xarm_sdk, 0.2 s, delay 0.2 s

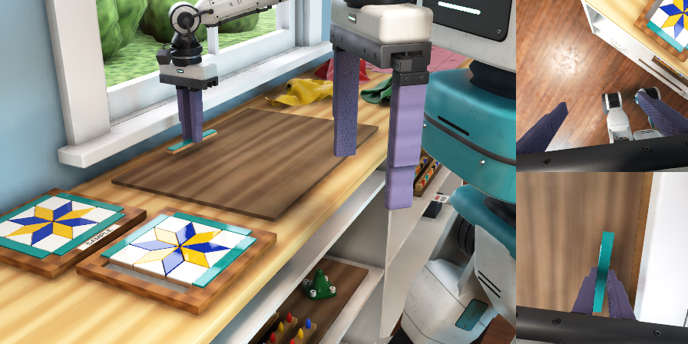R 445 -555 51, 0 0 -100, 68 -73 0, 19. L 340 180 252, 0 0 -100, 0 -100 0, 128. Base. Camera 571 701 485, -20 -90 -39, -97 22 -2
right.set_servo_cartesian([445.1, -555.0, 50.8, -179.9, 0.0, 42.7])
right.set_gripper_position(123)
left.set_servo_cartesian([339.8, 179.8, 251.8, -180.0, 0.0, 0.0])
left.set_gripper_position(850)
base.move(0.0, 0.0, 0.0)

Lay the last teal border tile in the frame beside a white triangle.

right.set_servo_cartesian([466.7, -473.8, 56.3, -180.0, 0.1, 29.4])
right.set_gripper_position(86)
left.set_servo_cartesian([340.1, 179.7, 251.6, -180.0, 0.0, 0.0])
